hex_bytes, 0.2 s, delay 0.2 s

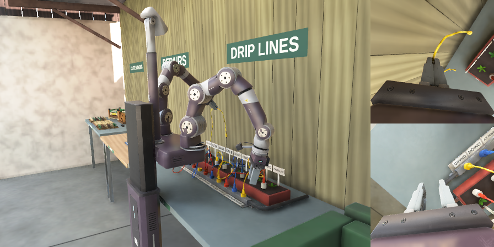R 277 455 1147, -20 97 11, 6 -10 99, 32. L 208 233 1971, 61 73 31, -55 67 -50, 4. Base. Camera 636, -1 17 99, 100 4 0

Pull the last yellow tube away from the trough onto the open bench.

800800800800800800A8985167564696986280DFEB800800800
